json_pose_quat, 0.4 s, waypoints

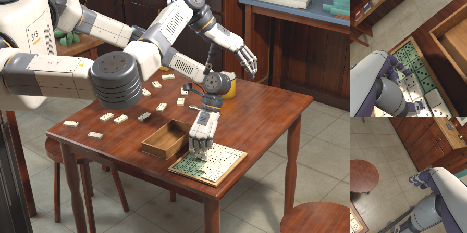R 625 17 375, 0 0 -100, 100 0 0, 96, tips 15 -12 123, 21 106 124, 4 106 125, -13 107 122, -28 104 102. L 531 159 29, 6 12 -99, 44 89 13, 37, tips 15 -11 124, 15 -82 125, 7 -44 74, -10 -40 65, -22 -40 59. Base. Camera 687 -1289 983, -14 86 -49, 99 13 -5
{"right": {"position": [0.625, 0.017, 0.375], "rotation": [0.000, 0.707, 0.707, 0.000], "gripper": 0.096, "thumb": [0.015, -0.012, 0.123], "index": [0.021, 0.106, 0.124], "middle": [0.004, 0.106, 0.125], "ring": [-0.013, 0.107, 0.122], "little": [-0.028, 0.104, 0.102]}, "left": {"position": [0.531, 0.159, 0.029], "rotation": [0.016, 0.227, 0.972, 0.064], "gripper": 0.037, "thumb": [0.015, -0.011, 0.124], "index": [0.015, -0.082, 0.125], "middle": [0.007, -0.044, 0.074], "ring": [-0.010, -0.040, 0.065], "little": [-0.022, -0.040, 0.059]}, "base": [0.000, 0.000, 0.000]}

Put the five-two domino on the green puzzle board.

{"left": {"position": [0.527, 0.158, 0.044], "rotation": [0.016, 0.231, 0.971, 0.064], "gripper": 0.038, "thumb": [0.015, -0.010, 0.124], "index": [0.015, -0.083, 0.125], "ring": [-0.010, -0.040, 0.066], "little": [-0.021, -0.039, 0.059]}}
